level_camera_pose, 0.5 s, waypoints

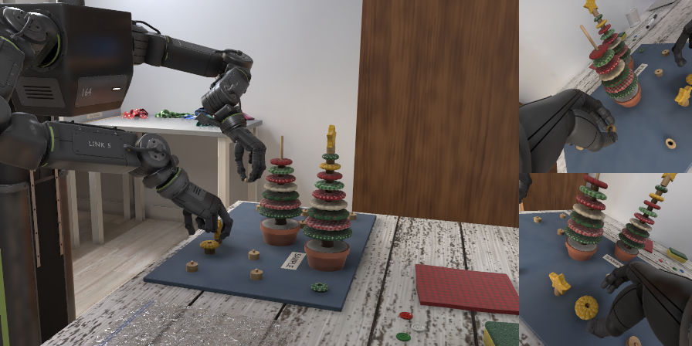R -99 347 1025, 4 94 33, 99 0 -13, 50, tips 12 8 104, 20 70 105, 5 71 105, -8 34 55, -18 33 50. L -24 284 1236, -3 99 -12, -85 3 52, 9, tips 13 -29 105, 20 -51 105, 6 -50 105, -8 -34 51, -18 -33 46. Base. Camera 409, 0 22 98, 100 -1 0
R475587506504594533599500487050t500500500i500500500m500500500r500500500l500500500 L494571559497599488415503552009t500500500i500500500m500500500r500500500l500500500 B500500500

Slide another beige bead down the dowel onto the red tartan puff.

R475587506504594533599500487049m500500499 L504543543495599489419503559000t500495499i499502499m500503499
